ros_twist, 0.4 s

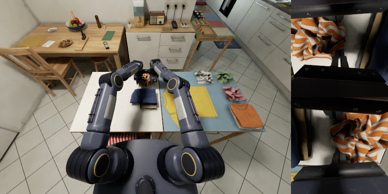R 692 -58 834, 4 7 -100, 98 18 5, 1. L 673 45 837, 5 -6 -100, -100 -2 -5, 6. Base. Head 0 56. Camera 44 0 1571, 56 0 -83, 0 -100 0

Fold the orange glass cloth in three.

right_twist: {linear: {x: 0.000, y: 0.000, z: 0.002}, angular: {x: 0.00, y: 0.00, z: 0.00}}
right_gripper: {position: 0.000}
left_twist: {linear: {x: -0.007, y: 0.003, z: 0.004}, angular: {x: -0.02, y: 0.07, z: -0.02}}
left_gripper: {position: 0.020}
cmd_vel: {linear: {x: 0.000, y: 0.000}, angular: {z: 0.000}}
head: {pan: 0.00, tilt: 0.00}
